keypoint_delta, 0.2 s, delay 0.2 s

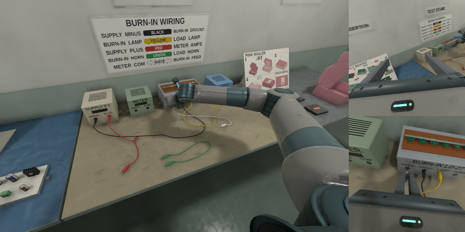R -9 486 675, -24 71 66, 94 0 34, 12. L -626 216 83, 4 7 100, 99 11 -5, 128. Base. Head -22 40. Camera 543, 0 65 76, 100 0 0

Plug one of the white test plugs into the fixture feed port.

R493501520510499503488499495 L500500499500500501500499501
